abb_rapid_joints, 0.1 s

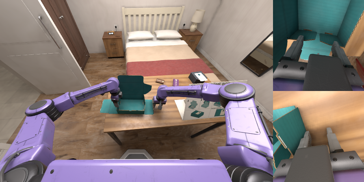R joints 94 33 51 90 -69 -61 72, 504 -179 19, 0 3 -100, -3 -100 -3, 43. L joints 70 39 94 93 -76 -99 -8, 513 149 84, 1 0 -100, -100 5 -1, 77. Torso joints 788. Base. Head 0 52. Camera 121 -3 718, 62 0 -79, 0 -100 0
T_ROB_R: MoveAbsJ [94.2,33.2,51.2,90.4,-68.5,-61.3,72.0], vmax, fine, tool0;
T_ROB_R: g_MoveTo 43.4;
T_ROB_L: MoveAbsJ [70.1,38.9,94.0,93.3,-76.2,-98.5,-7.6], vmax, fine, tool0;
T_ROB_L: g_MoveTo 77.0;
Set_torso [788.1];
Set_base [0.0,0.0,0.0];
Set_head [-0.1,52.0];

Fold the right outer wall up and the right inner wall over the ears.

T_ROB_R: MoveAbsJ [93.5,39.2,55.3,92.4,-64.2,-57.4,63.4], vmax, fine, tool0;
T_ROB_R: g_MoveTo 45.1;
T_ROB_L: MoveAbsJ [68.7,38.5,93.7,92.0,-77.4,-97.0,-8.8], vmax, fine, tool0;
T_ROB_L: g_MoveTo 78.3;
Set_torso [786.4];
Set_head [0.0,52.0];
